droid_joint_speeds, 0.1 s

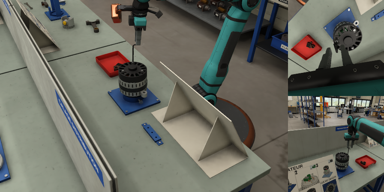R joints -6 -21 105 -1 91 14, 449 36 286, 8 -1 -100, 15 99 0, 26. Base. Camera 765 1186 894, -23 -76 -61, -96 29 -1

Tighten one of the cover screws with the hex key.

[0.00, 0.02, 0.11, 0.02, -0.06, -0.01, 0.77, 0.000, 0.000, 0.00]
